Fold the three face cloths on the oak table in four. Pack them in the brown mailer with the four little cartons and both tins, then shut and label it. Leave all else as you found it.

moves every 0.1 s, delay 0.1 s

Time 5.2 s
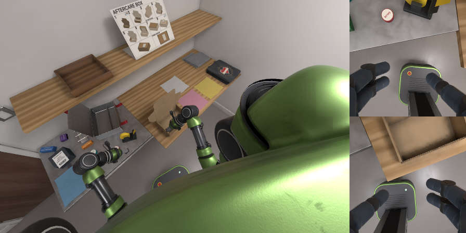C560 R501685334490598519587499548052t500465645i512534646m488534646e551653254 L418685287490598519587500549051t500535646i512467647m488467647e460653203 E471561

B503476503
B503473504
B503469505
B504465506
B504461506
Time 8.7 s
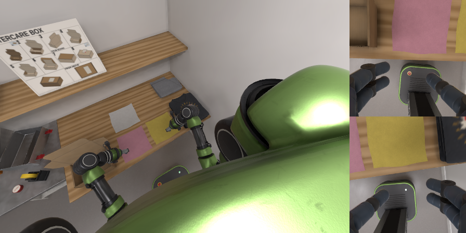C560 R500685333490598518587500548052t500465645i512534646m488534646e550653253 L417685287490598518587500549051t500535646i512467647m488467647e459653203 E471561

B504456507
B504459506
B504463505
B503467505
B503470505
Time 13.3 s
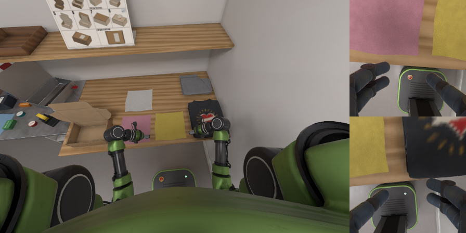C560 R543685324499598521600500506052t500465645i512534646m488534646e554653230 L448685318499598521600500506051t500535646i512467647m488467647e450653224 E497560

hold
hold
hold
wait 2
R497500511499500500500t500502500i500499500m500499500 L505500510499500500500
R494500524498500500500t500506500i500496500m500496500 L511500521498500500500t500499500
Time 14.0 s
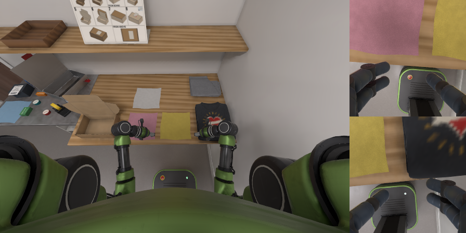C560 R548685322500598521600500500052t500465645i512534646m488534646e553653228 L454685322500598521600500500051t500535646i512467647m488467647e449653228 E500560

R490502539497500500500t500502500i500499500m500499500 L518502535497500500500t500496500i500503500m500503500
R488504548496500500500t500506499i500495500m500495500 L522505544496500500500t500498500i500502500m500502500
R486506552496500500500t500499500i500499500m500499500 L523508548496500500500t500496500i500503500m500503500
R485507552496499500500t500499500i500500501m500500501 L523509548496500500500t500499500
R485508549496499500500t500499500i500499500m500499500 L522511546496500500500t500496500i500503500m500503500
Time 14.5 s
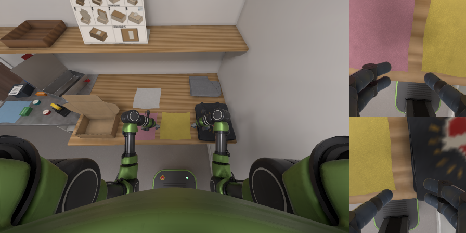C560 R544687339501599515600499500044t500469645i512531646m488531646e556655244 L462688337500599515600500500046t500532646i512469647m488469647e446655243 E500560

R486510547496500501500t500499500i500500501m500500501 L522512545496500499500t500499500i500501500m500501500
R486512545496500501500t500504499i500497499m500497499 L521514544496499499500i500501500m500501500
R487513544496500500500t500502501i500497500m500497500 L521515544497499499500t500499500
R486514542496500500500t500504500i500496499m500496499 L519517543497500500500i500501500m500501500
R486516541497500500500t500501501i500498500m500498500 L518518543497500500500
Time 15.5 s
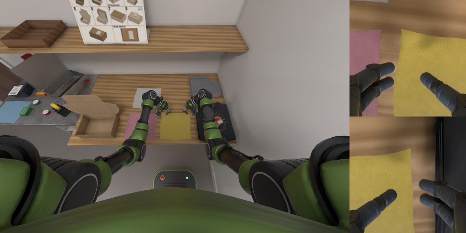C560 R531705378501600501600499500032t500475645i512524646m488524646e554643290 L479706377499600501600501501034t500525645i512474646m488474646e451644290 E500560

R492525519499500501500 L509522523499500499500t500495499i500504499m500504499
R495514510 L505513513t500503501i500500501m500500501
R498505503500500500500
L500500500500500500500
hold
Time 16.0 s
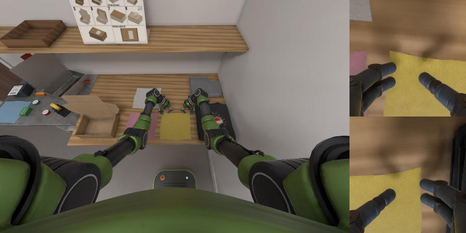C560 R529711382500600500600500500034t500474645i512525647m488525647e553639297 L482712383500600500600500501032t500525645i512475647m488475647e453638298 E500560

R500499499
hold
R499501500 L500501500
R496508502 L499507501
R493515505 L498514503
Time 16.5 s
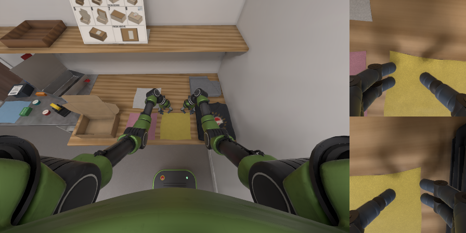C560 R529712383500600500600500500034t500474645i512525647m488525647e552639298 L481712383500600500600500500033t500526645i512475647m488475647e453638299 E500560

R493517505 L498517503
R496515502 L499515502
R499512500 L499512500
R500508499 L500508499
hold
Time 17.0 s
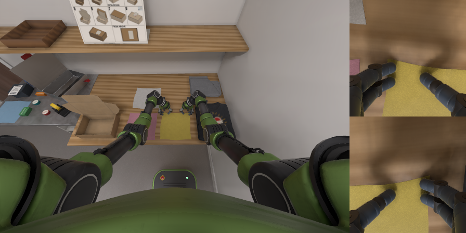C560 R527719384500600500600500501034t500474645i512525647m488525647e551635302 L481719385500600500600500500033t500526645i512475647m488475647e453635303 E500560

hold
Li500499500m500499500
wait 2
R500503498 L500503498500500501500
R500504498500500499500t500500501 L500504498t500501500
L500504498500500502500t500502501
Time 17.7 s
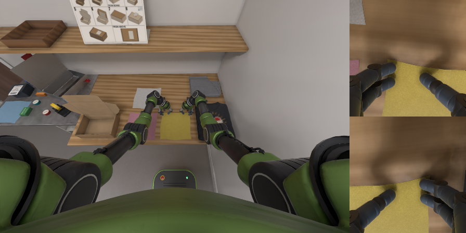C560 R527719385501600500600499500034t500474645i512525647m488525647e551635304 L481719386499600500600501501033t500525645i512475646m488475646e453635304 E500560

hold
hold
hold
R500503498t500502499i500498499m500498499 L500503498t500499500i500502500m500502500
R499502498t500507499i500494499m500495499 L501502498t500492498i500507498m500507498
R498502498t500513496i500490497m500490497 L502502498t500484494i500513496m500513496
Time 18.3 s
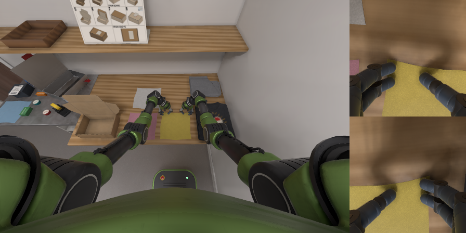C560 R527719386501600500600499501032t500475645i512524646m488524646e551635304 L481719386499600500600501500032t500525645i512475647m488475646e454634305 E500560

R498501498t500519493i500485496m500485496 L502502498t500477491i500518494m500518494
R498501498t500522491i500484495m500483495 L502501498t500480492i500515495m500515495
R497499498500500499500i500487496m500486496 L503499498i500511497m500511497
R497499498t500508498i500491498 L503498498t500495500i500506499m500506499
R497499498t500503501i500495500m500496500 L503498498t500501503i500502501m500502501
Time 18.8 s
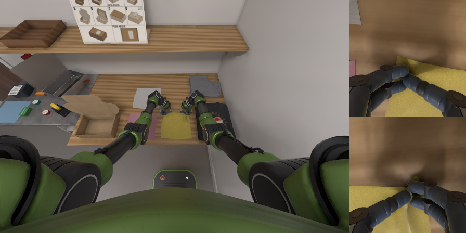C560 R526719385501600500600499501000t500496638i512509642m488508642e551635303 L482720385498600500600502501000t500502636i512493641m488493641e454634303 E500560

R497499498t500502501i500496500 L503499498t500514508i500491505m500491505
R497499499 L503499499t500509506i500495504m500494504
R497500499t500503500 L503499499t500509505i500494503m500494503
R497500499t500504499i500494498m500495498 L503500499t500498500i500501500m500501500
R497499499t500507497i500492497m500492497 L503501498t500489495i500509497m500509497
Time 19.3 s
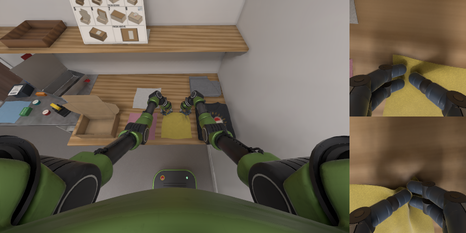C560 R524719385502600500600498500000t500496640i512508644m488508644e550635303 L483719385498600500600502501004t500510643i512489645m488489645e455634304 E500560

R497499498t500510495i500489496m500489496 L504501498t500482491i500515494m500515494
R496500499t500512494i500488495m500488495 L504500499t500484491i500514494m500514494
R496500498i500488495m500488495 Lt500488494m500511496
Rt500513494i500488495m500488495 L502499499i500510496m500510496
Lt500507506i500498504m500497504
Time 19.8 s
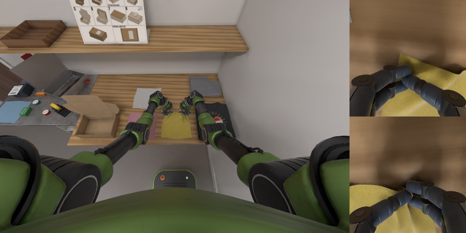C560 R523719385502600500600498500000t500497640i512507644m488507644e549635303 L485720385498600500600502501000t500501639i512496643m488496643e455634304 E500560

Ri500488494m500487494 Lt500506506m500498504
Rt500513493i500487494 Lt500504505i500499503m500499503
Rm500486494 Lt500500502i500502501m500502501
Lt500498501i500504501m500504501
Lt500497501
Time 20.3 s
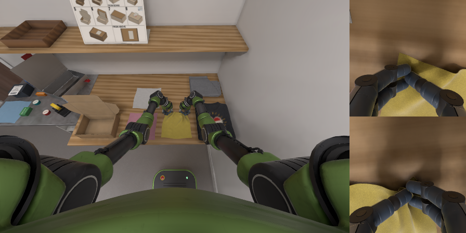C560 R523719385502600500600498501000t500497641i512506644m488507644e549635304 L485719385498600500600502500000t500504645i512496646m488496646e455634304 E500560

Lt500492496i500507497m500507497
Ri500487494 L499503498t500491495i500507496m500507496
L498503498t500497497i500502497m500502497
L497502498t500503500i500497500m500497500
L496502498t500511501i500489500m500489500
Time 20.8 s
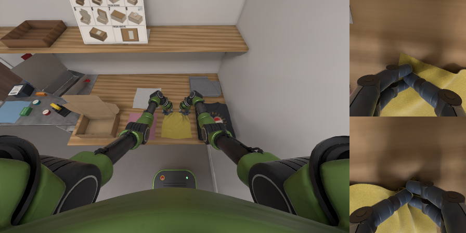C560 R523719385502600500600498500000t500497641i512506644m488507645e549634304 L485719385498600500600502500000t500503644i512497646m488497646e455634304 E500560

L495501498t500509502i500491501m500492501
L495501498t500515502i500486501m500486501
L495501498
L496502498t500516501i500487500m500487500
L496502498t500515501i500493500m500489500
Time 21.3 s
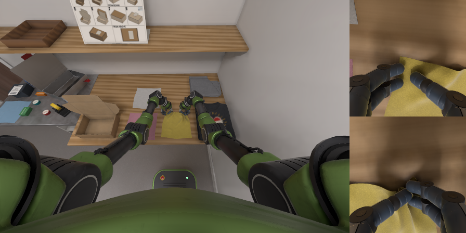C560 R523719385502600500600498501000t500497641i512506644m488507645e549635303 L483719385498600500600502501011t500514645i512485646m488485646e455634304 E500560

L497502498500500501500t500515501m500495500
L497502498t500515500i500498500m500497500
L496502497m500500501
L496502497t500511500i500496500m500498500
L496502497t500507501m500498500
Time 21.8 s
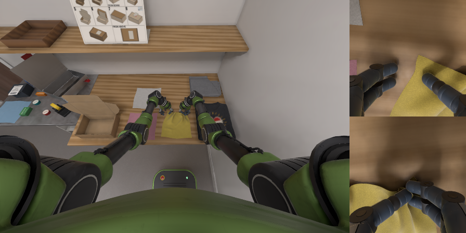C560 R523719385502600500600498500000t500497641i512506644m488507645e549635303 L482719385498600501600502501037t500530644i512477646m488476646e454635304 E500560

L496502498t500507501i500495500m500496500
L496502498t500505501
L496502498t500506501i500495500m500495500
L496502498499500502500t500504501
Lt500502501
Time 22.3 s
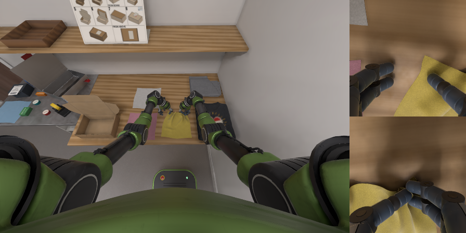C560 R523719385502600500600498500000t500497641i512506644m488507645e549635304 L480719385498600501600502501048t500537645i512472646m488472647e453635303 E500560

Lt500500501
L498503497500500501500t500498501
Lt500496501
Lt500495501
Lt500494501
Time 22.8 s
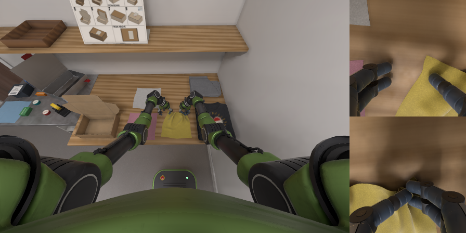C560 R523719385502600500600498501000t500497641i512506644m488507645e549635304 L480718385498600500600502500052t500539646i512469647m488469647e453635303 E500560

L499501498t500495500i500501500m500501500
L499497498500500500500t500494499
L505493498t500494499i500503500m500503500
L518491499t500495499i500504500m500504500
L531492500500500500500t500498500i500501500m500502500
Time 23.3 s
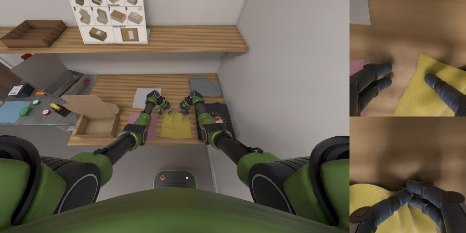C560 R523719385502600500600498501000t500497641i512506644m488507645e549635303 L481717385498600500600502501043t500531645i512471647m488471647e454636302 E500560

L536497500t500496499i500503499m500503499
L533502499t500499500i500499500m500499500
L521506499m500499500
L510508499i500499501
L503507499
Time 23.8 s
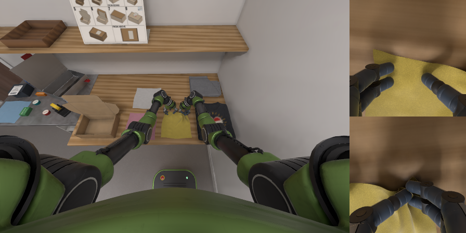C560 R523719385502600500600498501000t500497641i512506644m488507645e549635303 L493717385498600500600502501039t500528645i512472646m488473646e459633305 E500560

L500505498t500501500
L499503498
Lt500502501
hold
hold
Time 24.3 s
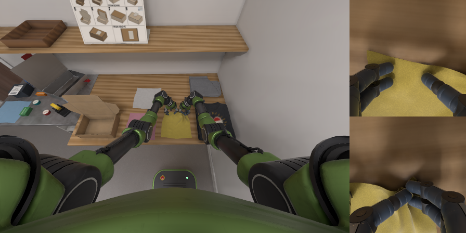C560 R523719385502600500600498501000t500497641i512506644m488507645e549635304 L494719386499600500600501501039t500528645i512472647m488472646e459632306 E500560

Rt500514493 Lt500500501i500502499m500501500
Lt500495499i500505499m500504499
Ri500487494 Lt500491497i500508498m500508498
Rm500486493 L498503498t500490497i500508498m500508498
Rt500514492 Lt500494499i500505499m500505499
Ri500486494 Lt500499501i500502501m500501501
Lm500500501
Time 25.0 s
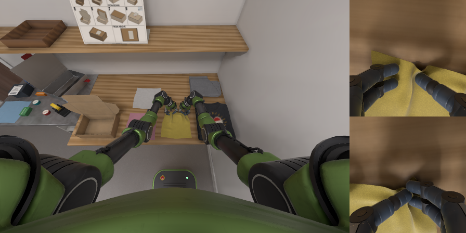C560 R523719385502600500600498501000t500497641i512506644m488507645e549635303 L493719385498600500600502501022t500519643i512480645m488480645e459632306 E500560

Lt500502502
Rm500485493 L498502498t500501501
Lt500500501i500501501m500501501
Li500501500
L498502498t500496499i500504499m500504499
L497502498t500491497i500508498m500508498
Lt500486495i500511497m500512497
hold
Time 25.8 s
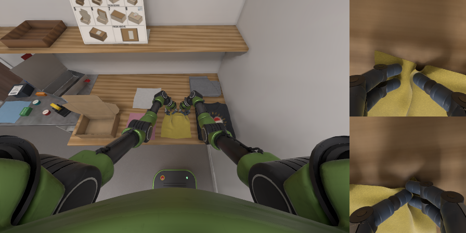C560 R523719385502600500600498501000t500497641i512506645m488507645e549635303 L493719385498600500600502501012t500514642i512485644m488485645e459632306 E500560

Li500507498m500507498
L498500499t500496500i500504500m500503500
Lm500502500
hold
L497500499t500495499i500503500m500503500
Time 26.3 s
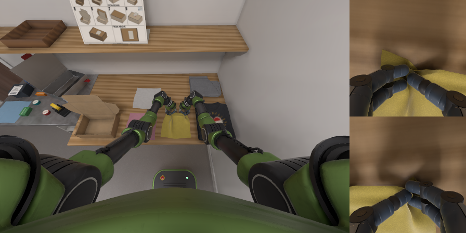C560 R522719385502600500600498501000t500497641i512506645m488507645e549635303 L493720385498600500600502500000t500508641i512493643m488493643e459632306 E500560

Lt500490496i500507498m500507498
Lt500488495i500508497m500508497
L496500498t500485493i500509496m500510496
Lt500485492i500509496m500509496
Lm500509496
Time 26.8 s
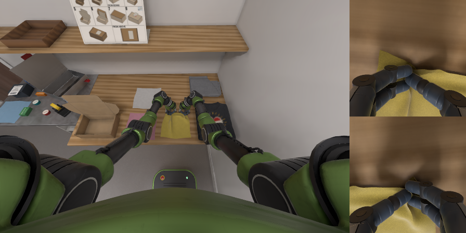C560 R522719385502600500600498501000t500496642i512505645m488506645e549635303 L492719385498600500600502500000t500505641i512498642m488498642e459632306 E500560

Lt500485492
L497500499i500508496
hold
R502500499
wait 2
R501494498504500500500 L499494497504500500500
R500487496508500500500 L500487496508500500500
R500482492512500500500 L501482492511500500500m500508496
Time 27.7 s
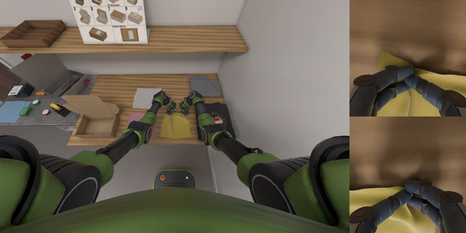C560 R522718384501600504600498501000t500496641i512505645m488506645e549637299 L492718385499600504600501500000t500503641i512498642m488498643e458636301 E500560

R498479489513500500500t500515492 L503479489513500500500i500509496m500509496
R499480486513500500500 L503480486513500500500t500506505i500495504m500495504
R499481485512500500500 L502481485513500501500t500505505i500497504m500497504
R500483483512500500500 L501483483512500500500t500503504i500499503m500499503
R500484481512500500500 L500484481512500500500t500501500i500499500m500499500
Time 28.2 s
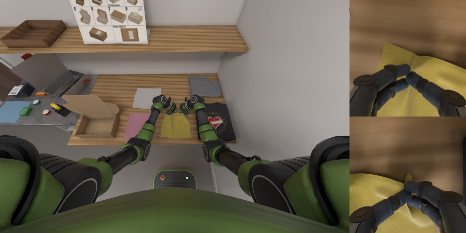C560 R522710381501598521600499500000t500497641i512505645m488506645e551646285 L493710381498598521600502501000t500507645i512495646m488495646e456645287 E500560

R500485479512500500500 L500485478512500500500t500489495i500508496m500508496
R500489483509500500500 L500489483509500500500t500481489i500515492m500515492
R500494490 L500494490t500479488i500517492m500517492
Lt500487493i500511495m500511495
Lt500494497i500505498m500505498
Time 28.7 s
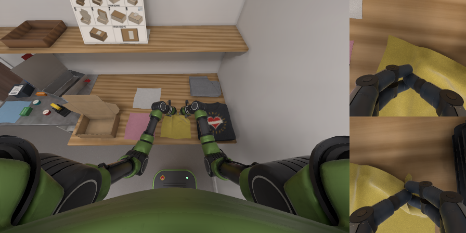C560 R522705375501594534600498500000t500497641i512505645m488506645e552652271 L493705375498594534600501501000t500502643i512498645m488498645e453651273 E500560

R500500500 L500500500t500501500i500499500m500500501
Lt500503501i500498501m500498501
hold
hold
R500501500 L499501501499500500500
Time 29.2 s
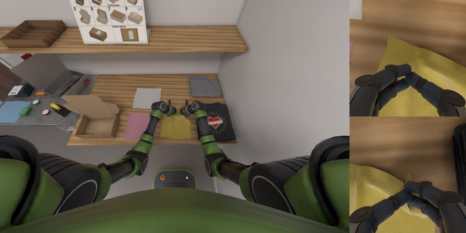C560 R522705374501594533600499500000t500497641i512505645m488506645e552652270 L493705375498594534600501501000t500505644i512496646m488496646e453651272 E500560

R499503502499500500500 L499503504497500500500t500501500i500499500m500498500
R499505503498500500500 L498504507495500500500t500506501i500494501m500494501
R499506504498500500500 L497505508494500500500t500507502i500493501m500493501
R499506504498500500500 L497505508494500500500t500512502i500488501m500488501
R499506503497500500500 L497505508493500500500t500505501i500495500m500495500
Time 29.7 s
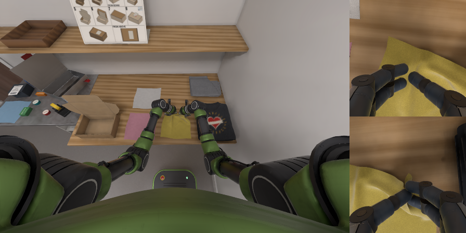C560 R522707376501595532600498500000t500497641i512505645m488506645e552651272 L492707377498596528600502501002t500511645i512491646m488491647e454649277 E500560

R499506503497500500500 L497506508493500500500t500509500i500490500m500490500
R499506504497500500500 L497505509493500500500t500503500i500496500m500497500
R498507504498500500500 L497506509493500500500t500508500i500491500m500491500
R498507504498500500500 L497506509493500500500t500503500i500496500m500496500
R498507504498500500500 L497506508493500500500t500508500i500492500m500491500
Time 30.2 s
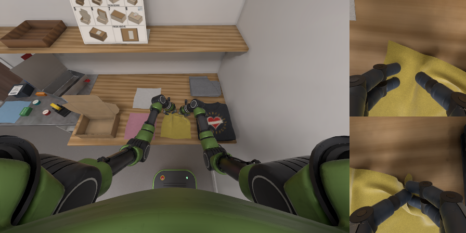C560 R521711378501596528600498500000t500497641i512505645m488506645e551650276 L491710381498598518600502501023t500521646i512480647m488481647e455645286 E500560

R499506504497500500500 L497505508493500500500t500503500i500497500m500497500
R499507503497500500500 L497505509493500500500t500509500i500492500m500492500
R499506504497500500500 L497505509493500500500t500503500i500497500m500497500
R499507503 L497506509493499501500t500509500i500491500m500491500
R499506504498500500500 L497505508494499501500t500503500i500497500m500497500
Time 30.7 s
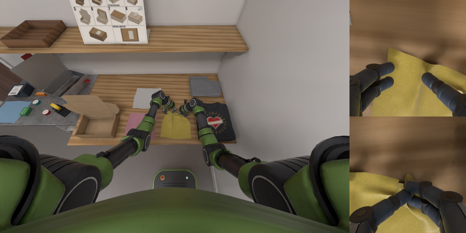C560 R521714379501597523600499500000t500497641i512505645m488506645e551648281 L490713385498600507600502500039t500529646i512473647m488473647e456639297 E500560

R499505503498500500500 L497504506495500500500t500507500i500493500m500493500
R499503502 L498503504496500500500
R499502500499500500500
L500499501499500500500
L500499499
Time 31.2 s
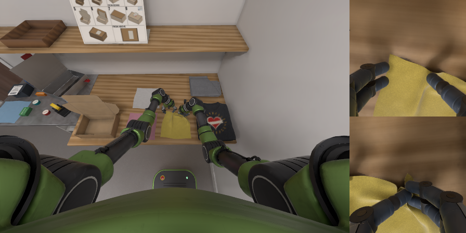C560 R520716380501598521600499500000t500497641i512505645m488506645e550646284 L489715387497600500600503501053t500536646i512466647m488466647e457632306 E500560

R500499499
hold
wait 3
L500498498
hold
hold
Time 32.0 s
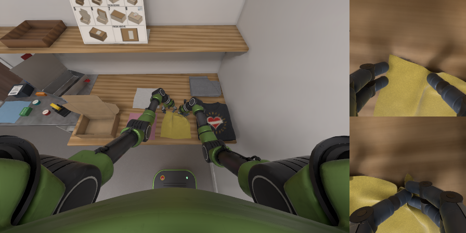C560 R520716381501598521600499500000t500497641i512505645m488506645e550646284 L489715388498600500600502501054t500536646i512465647m488465647e457632306 E500560

hold
L503504494
L506508491
L506511491
L503510494t500499500i500501500m500501500
L501507497t500496499i500503499m500503499
